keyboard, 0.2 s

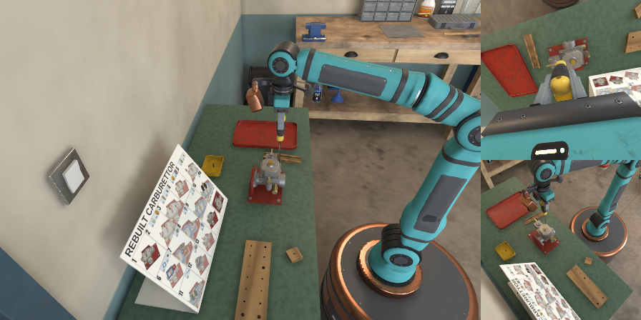R 113 582 840, 1 100 1, -15 1 -99, 31. Camera 871, -3 66 75, 100 4 0

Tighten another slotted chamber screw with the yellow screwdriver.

> f3 q1 x9
